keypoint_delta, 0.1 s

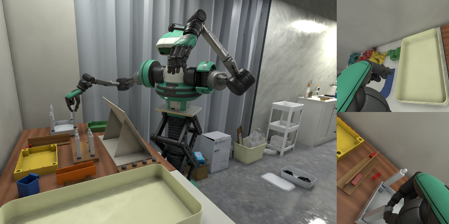R -593 302 1136, -2 100 1, -82 -1 -58, 0, tips 15 35 124, 16 57 125, 6 45 63, -10 43 56, -22 42 51. L 39 18 706, -1 100 0, 49 1 87, 96, tips 15 12 123, 21 -106 124, 4 -106 125, -13 -107 122, -28 -104 102. Base. Camera 479, 1 25 97, 100 -4 0

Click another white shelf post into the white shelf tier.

R500510500t502515495i502486495m500500500r500500500l500500500 L500500500 B500500500
